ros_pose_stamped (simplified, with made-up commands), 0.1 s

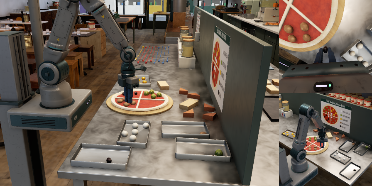R 407 34 85, 1 -1 -100, 71 -70 1, 17. Base. Camera 607 -1195 564, -11 94 -34, 99 12 0
pose: {position: {x: 0.4066, y: 0.0342, z: 0.0847}, orientation: {x: 0.922, y: 0.386, z: 0.001, w: 0.004}}
gripper: {position: 0.0167}
base: {forward: 0.0000, left: 0.0000, turn_left: 0.000}

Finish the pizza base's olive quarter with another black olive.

pose: {position: {x: 0.4018, y: 0.0884, z: 0.0847}, orientation: {x: 0.885, y: 0.465, z: 0.000, w: 0.000}}
gripper: {position: 0.0131}
base: {forward: -0.0001, left: 0.0000, turn_left: 0.000}
